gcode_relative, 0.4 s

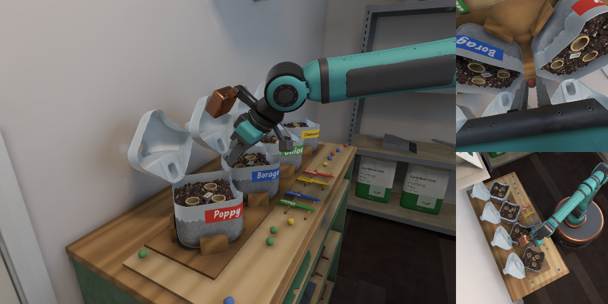R 614 372 173, 54 18 -82, -32 95 -1, 17. Camera 124 787 436, 73 -59 -36, -64 -77 -2

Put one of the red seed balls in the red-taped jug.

G91 G1 X-12.0 Y85.8 Z-19.8 A0.0 B0.0 C0.0 S14.6
